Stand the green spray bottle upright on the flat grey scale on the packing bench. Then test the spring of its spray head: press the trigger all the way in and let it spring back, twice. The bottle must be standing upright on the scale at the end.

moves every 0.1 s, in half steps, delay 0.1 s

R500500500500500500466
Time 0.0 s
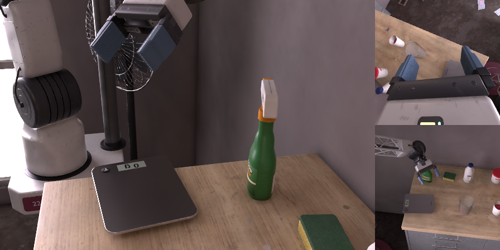C527 R477546392450557434426511566094e401456528

R508502505503498501500
R519506511506494498500
R541510523512488497500
R565516537519482497500
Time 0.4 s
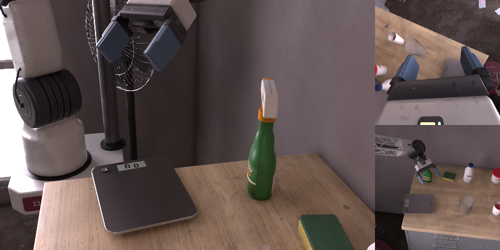C527 R480547394453559435424510564086e401456528

R588522550527476497500
R604526561532470494500
R618526567533466493500
R621526569533464493500
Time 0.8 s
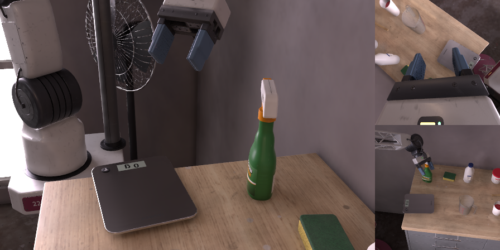C527 R499552405466573440413501550060e403456527

R621528569531462492500
R619528568529462490500
R611526564527464490500
R597522556523468492500
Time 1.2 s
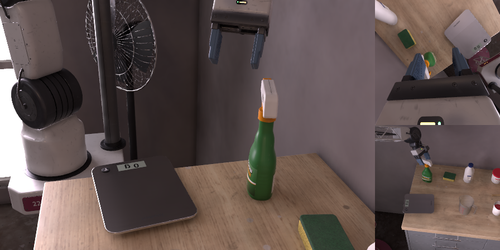C527 R523557419485586451403497525060e409456524

R574518545517474494500
R550512529513482494500
R529504515507490496500
hold
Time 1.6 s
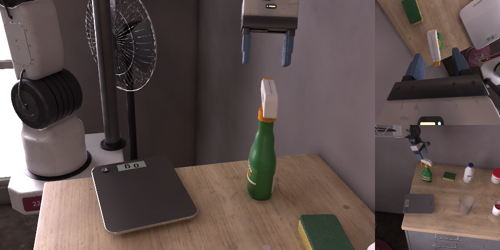C527 R537560427496591459400499509060e414456522

hold
hold
R500512493
R501524483
R501542473
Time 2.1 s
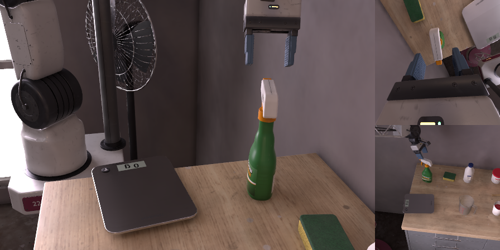C527 R538561427497591459400500508060e415456521

R501552468
R500556471500502500500
R499548477
R499534484
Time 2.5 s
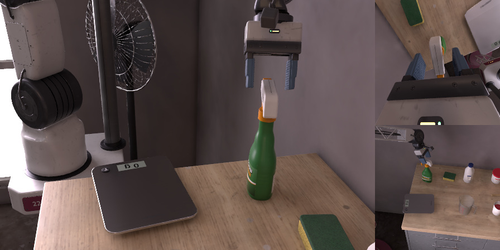C527 R538571421496591459400500509060e421458517

R501522490
R499510496
hold
hold
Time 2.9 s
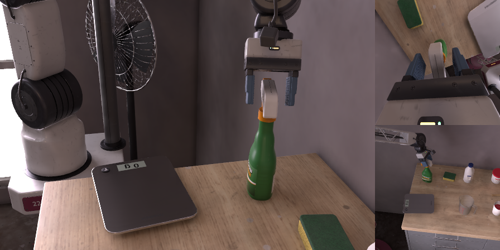C527 R538576419496591459400500509060e423459515

hold
R500500500500500500493
hold
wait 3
R500500500500500500493
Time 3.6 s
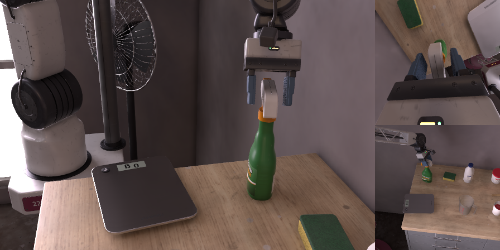C527 R538576419496591459400500509053e423459515

hold
R500500500500500500493
hold
R500500500500500500493
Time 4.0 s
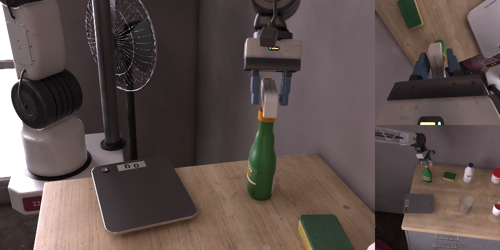C527 R538576419496591459400500509039e423459515

hold
R500500500500500500493
hold
R500500500500500500493
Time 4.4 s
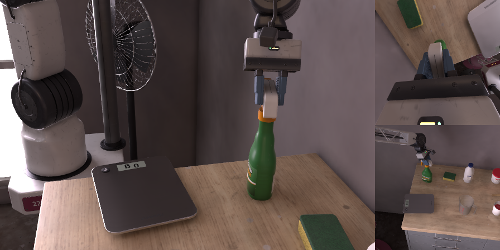C527 R538576419496591459400500509025e423459515

hold
hold
R500494500
R500484500500500500493
R492468498500500500504
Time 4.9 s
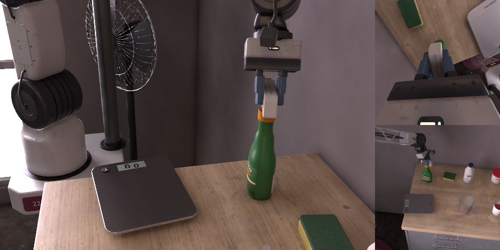C527 R538576419496591459400500509024e423459515

R481450496
R460444493
R433450489
R410464482499500498500
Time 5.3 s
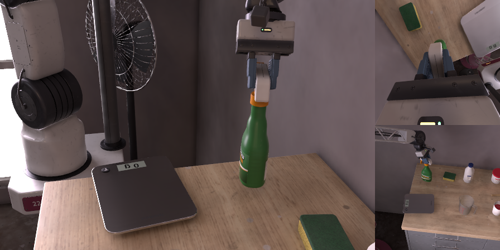C527 R532567418496591460400500509024e418457518

R396480480
R389490480
R386492479
R388494478
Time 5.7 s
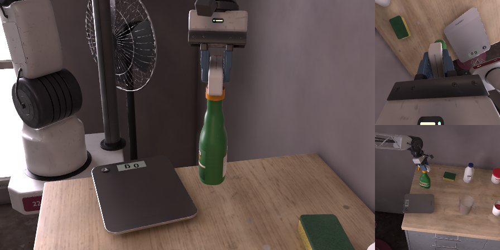C527 R510563413497591459400500509024e404456526

R390500478
R400510482
R414518485
R435520488
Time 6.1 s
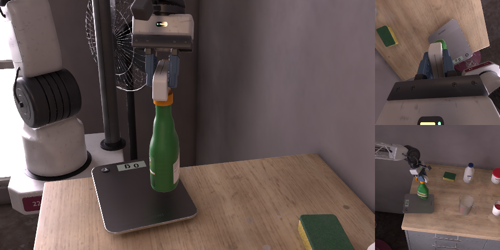C527 R488565409497591459400501509024e395456535

R457516492
R478508495
R492502498
R497500499
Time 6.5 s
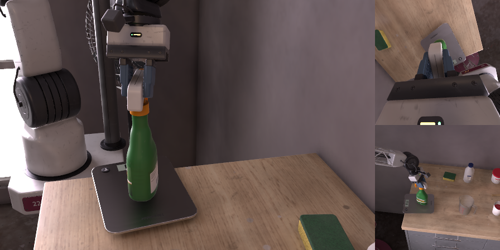C527 R480568407497591459400500509024e393456538

hold
hold
R501504502
R501512502
R500516500
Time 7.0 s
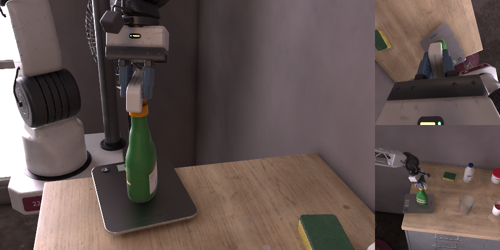C527 R480569407497591459400500509024e393456538

R500514500
R500508500
hold
hold
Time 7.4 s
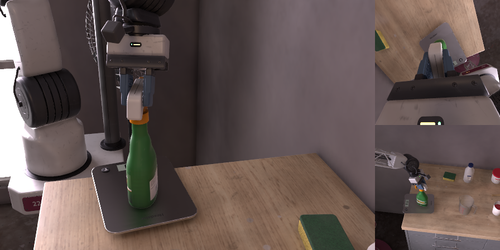C527 R480572407497591459400500509024e394456536

R500502500500500500540
R500502500500500500540
R500502500500500500540
R498502501500500500540
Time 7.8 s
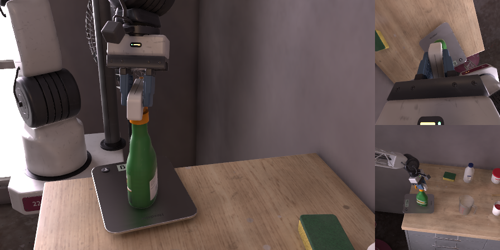C527 R480572407497591459400500509025e394456536

R498500501500500500539
hold
hold
hold
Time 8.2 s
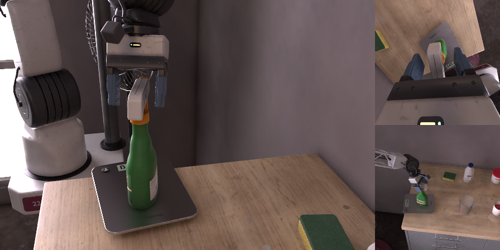C527 R480572407497591459400500509074e394456536

R501496502
R502488506
R500476512502500499500
R498464516502502496500
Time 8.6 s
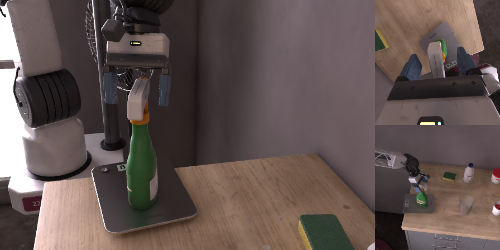C527 R480571408497591459400500509078e393456537

R494462516508508490500
R488468515517516482500
R481482508525524472500
R475496502533530462500
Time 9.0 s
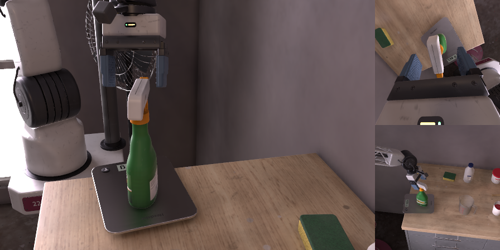C527 R479564411501594465401507515078e390456542

R470504498536534457500
R469508496537536454500
R472510497537536454500
R476512499538536456500
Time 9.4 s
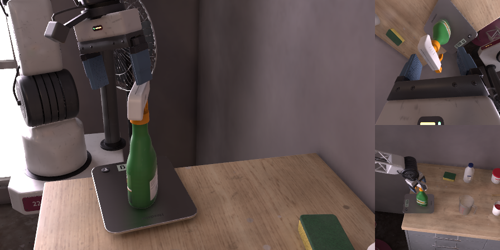C527 R473564411524596486413527542078e391456544

R477518501538536456500
R479522501538536456500
R482524502537536454500
R483524504539536453500
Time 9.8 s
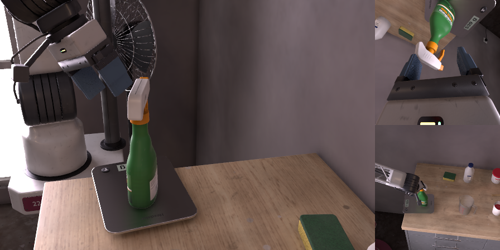C527 R468568411552586502439536571078e394456542

R487526506539536453500
R496524505539538453500
R505526504539538453500
R515524505539538453500
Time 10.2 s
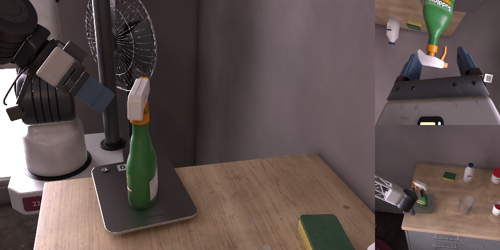C527 R465573412578562505472528592078e397457538

R519526504536534457500
R522526505531528463500e506500462
R520528506523522473500
R519526507515514483500
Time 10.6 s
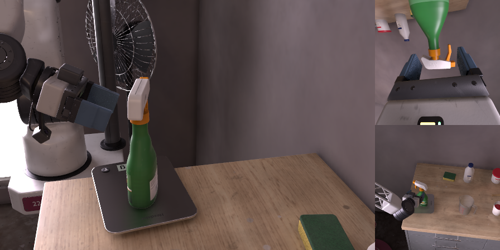C527 R469578413593535496501506600078e398458530

R516520506508508490500
R511514502
R506508501
hold
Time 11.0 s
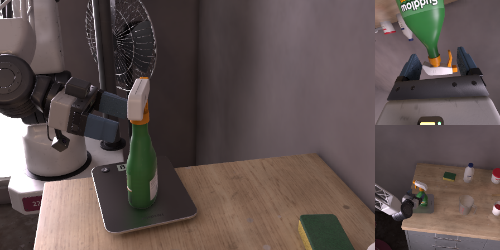C527 R472582414596528492509499600078e399459526

hold
hold
R514502500
R531502499
R542502499
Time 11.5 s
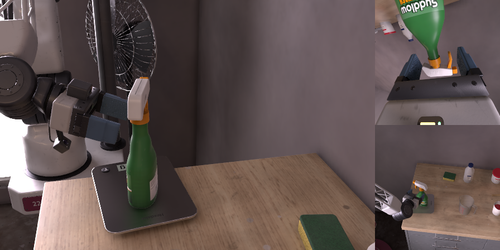C527 R474583414596528492509499600078e399459526

R544500498
R534498497498498501500
R521496499
R509496499
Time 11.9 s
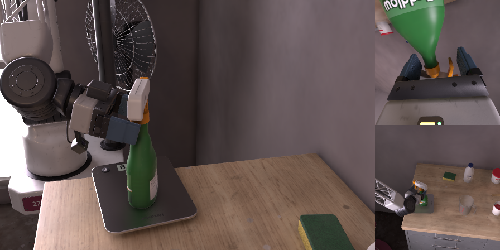C527 R482583413596528492508499600078e400459523

hold
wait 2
R500500500500500500460
R500500500500500500460
R500500500500500500460
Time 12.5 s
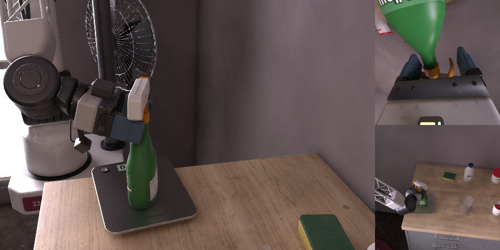C527 R483582413596528492508500600078e401459523

R500500500500500500460
R500500500500500500460
R500500500502500499490
R500500500502500499490
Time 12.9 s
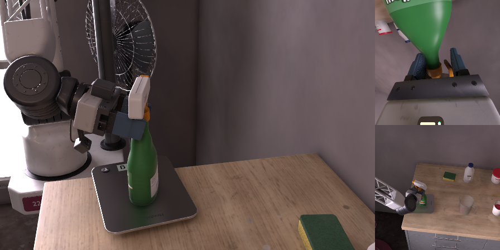C527 R483582413596528492508500600053e401459524

R500500500500500500490
hold
hold
hold
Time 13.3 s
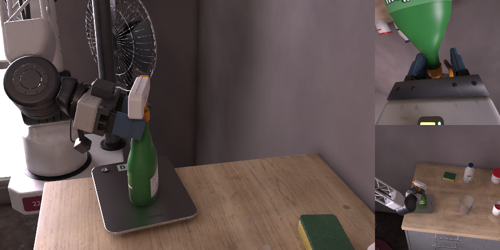C527 R483582413596528492508500600053e401459523

hold
hold
R500500500500500500528
R500502500
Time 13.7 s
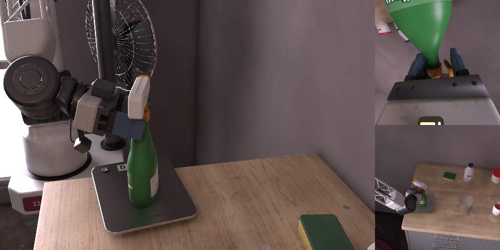C527 R483582413596528492508500600053e401459523

hold
hold
hold
hold
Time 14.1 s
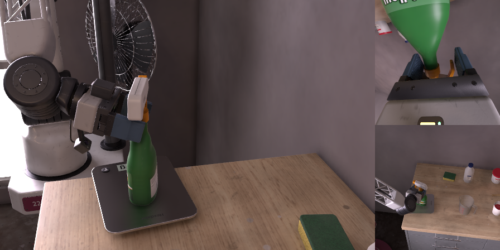C527 R483583413596528492508500600076e401459523

R498500501
R499502503
R502502506
R501502509
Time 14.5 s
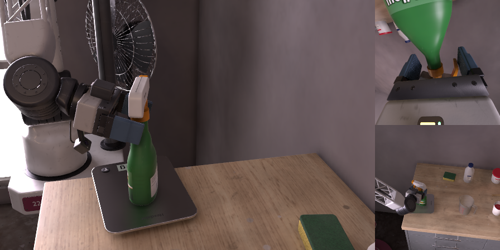C527 R483583413596528492508500600081e401459523

R500502507
hold
hold
hold
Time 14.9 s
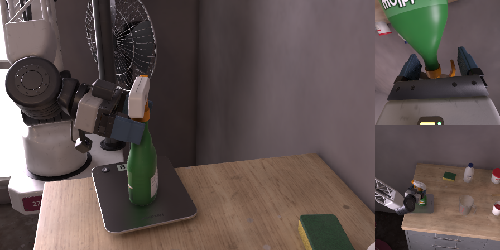C527 R483583415596528492508500600081e400459524

R501496502500500500460
R501492504500500500460
R501494504500500500460
hold
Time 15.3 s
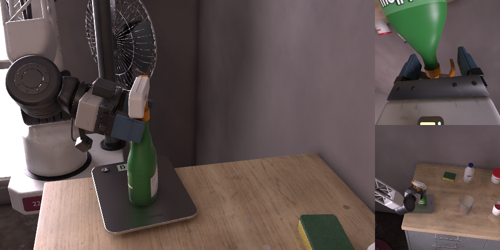C527 R483582415596528492508500600081e400459525

R500500500500500500460
R500500500502500499490
R500500500502500499490
R500500500500500500490
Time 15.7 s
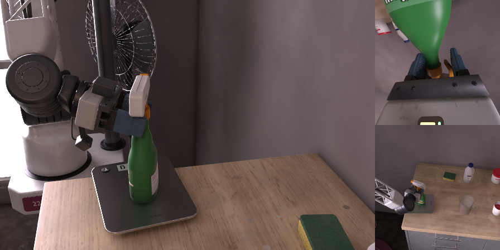C527 R483582415596528492508500600053e400459525

R500500500500500500490
hold
hold
hold
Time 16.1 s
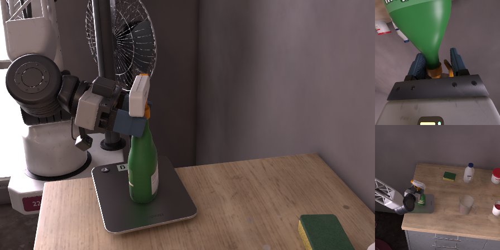C527 R483582415596528492508500600053e400459525

hold
hold
R500500500500500500540
R500500500500500500540
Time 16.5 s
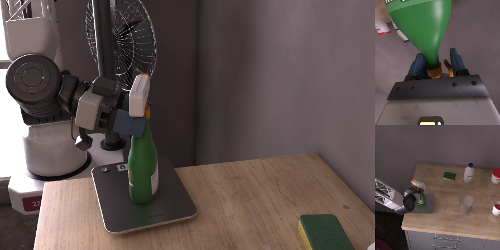C527 R483582415596528492508500600053e400459525

R500500500500500500522
hold
hold
hold
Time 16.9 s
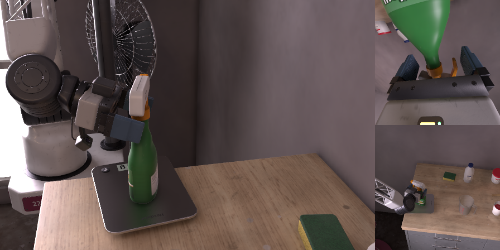C527 R483582415596528492508500600093e400459525

hold
R499502503
R493504504
R484506508
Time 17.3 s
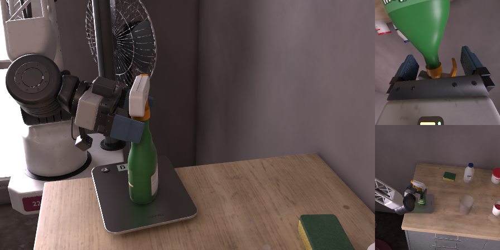C527 R483582415596528492508500600094e400459525

R468504509
R453498509
R438486507
R426472508
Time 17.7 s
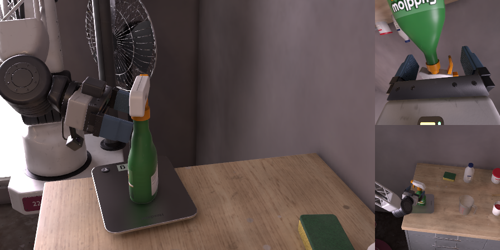C527 R477583417596528492508500600094e399459528

R421460506
R423456507
R437460505
R456470505
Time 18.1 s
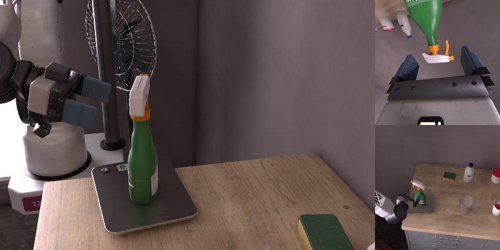C527 R461576419596528492508500600094e397458539

R475482502
hold
R497498499
R500500500
